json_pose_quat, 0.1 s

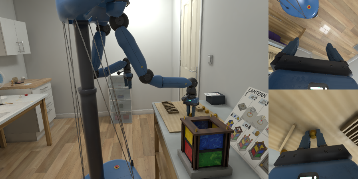R 534 -314 23, 0 0 -100, -50 87 0, 24. L 271 244 148, 0 0 -100, 0 100 0, 94. Base. Camera -248 -1283 512, 34 91 -24, 93 -36 -5
{"right": {"position": [0.534, -0.314, 0.023], "rotation": [0.001, -0.260, 0.966, 0.000], "gripper": 0.024}, "left": {"position": [0.271, 0.244, 0.148], "rotation": [0.000, 0.002, 1.000, 0.000], "gripper": 0.094}, "base": [0.000, 0.000, 0.000]}

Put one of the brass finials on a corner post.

{"right": {"position": [0.533, -0.316, 0.030], "gripper": 0.000}}
